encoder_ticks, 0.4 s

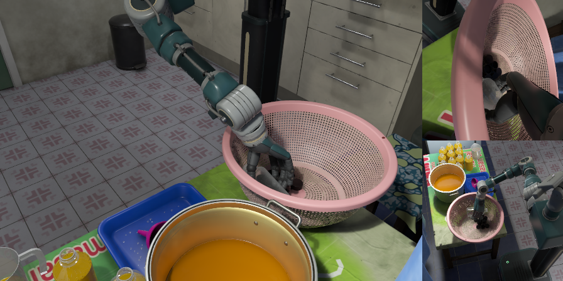R joints -36 61 10 103 83 -53 -100, 325 -399 62, 29 -26 -92, 5 96 -26, 59, tips 16 15 124, 20 92 127, 3 87 126, -12 86 122, -28 88 109. Torso joints 678. Camera 744 -883 670, -63 49 -60, 61 79 0
1639,2741,2166,3224,2993,1442,913,59,16,15,124,20,92,127,3,87,126,-12,86,122,-28,88,109,678

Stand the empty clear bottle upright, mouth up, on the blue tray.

1617,2739,2197,3245,3003,1439,942,44,14,25,123,20,91,127,4,76,125,-12,86,122,-28,87,109,678
